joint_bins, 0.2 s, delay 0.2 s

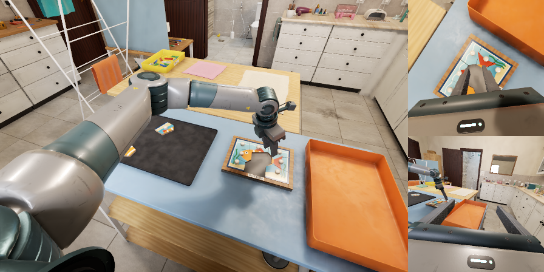R joints -44 24 66 141 112 -48 138, 339 -451 272, 93 36 -7, 36 -93 -3, 128. L joints 83 22 -94 85 -104 64 24, 718 26 78, 25 -23 -94, -67 -74 0, 38. Torso joints 706. Base. Head 26 43. Camera 128 34 637, 66 32 -68, 44 -90 0

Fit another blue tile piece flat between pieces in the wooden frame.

128 128 128 128 128 128 129 255 128 147 129 133 135 126 109 75 127 128 128 128 128 128
